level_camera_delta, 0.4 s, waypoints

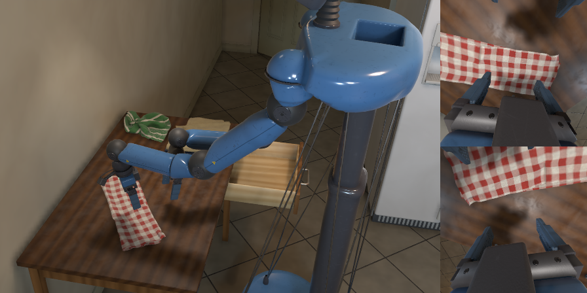R -161 1128 1457, -16 99 -7, -39 0 92, 94. L -294 1128 1399, 16 98 7, 40 0 -92, 94. Base. Camera 2041, 1 54 84, 100 -3 0

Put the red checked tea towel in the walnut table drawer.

R500500500 L500500500 B553510491
